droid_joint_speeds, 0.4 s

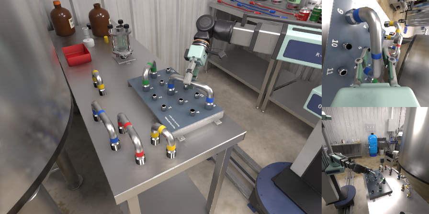R joints 57 92 59 54 50 -94 6, 503 -373 117, 61 46 -64, 58 29 76, 38. Torso joints 550. Base. Camera 909 164 556, -36 -68 -64, -87 48 -2

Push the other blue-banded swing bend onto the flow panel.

[0.10, 0.10, -0.001, -0.001, 0.01, -0.14, 0.01, 0.61, 0.001, 0.000, 0.000, 0.000]
